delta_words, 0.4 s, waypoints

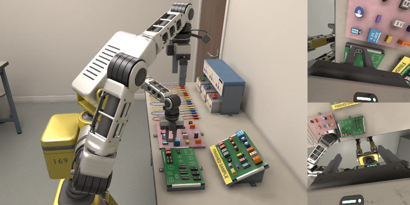R 89 317 822, 0 100 0, 12 0 -99, 110. L 91 729 1022, 0 100 1, 100 0 7, 24. Base. Camera 793, 0 46 89, 100 -1 0

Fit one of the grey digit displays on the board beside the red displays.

R right 0 L left 10 down 8 near 85 tipaway 0 close 24
